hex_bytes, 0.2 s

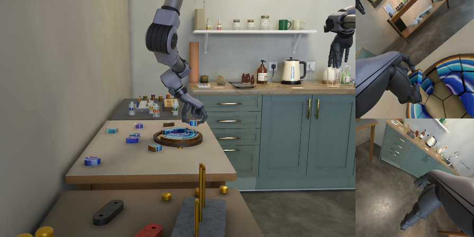R 679 73 1497, 0 100 0, 22 0 98, 96, tips 15 -12 123, 26 105 124, 5 106 125, -16 106 122, -40 102 103. L 71 323 1445, 0 100 0, -100 0 4, 18, tips 15 -23 108, 23 -68 109, 5 -44 63, -12 -42 56, -28 -40 52. Base. Camera 375, 0 20 98, 100 0 0

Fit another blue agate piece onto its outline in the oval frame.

80080080080080080000080080080080080080080080080080080080080080080095D8028187F380769DF81800800800800800800800800800800800800800800800800800800
